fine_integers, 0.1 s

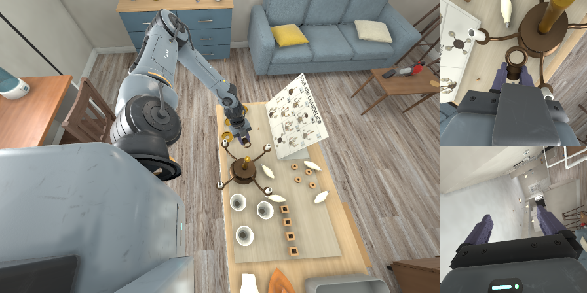R 579 -395 1482, 98 -5 18, 18 24 -95, 94. L 331 464 961, 32 -26 -91, -93 -29 -24, 29. Base. Head 85 63. Camera 165 62 1723, 4 44 -89, 100 -9 0
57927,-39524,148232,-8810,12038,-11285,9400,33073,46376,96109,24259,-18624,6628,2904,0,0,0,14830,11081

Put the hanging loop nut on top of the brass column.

57933,-39531,148232,-8800,12043,-11294,9400,33151,45360,97676,23392,-16703,9452,0,-1,-13,1,14814,11082
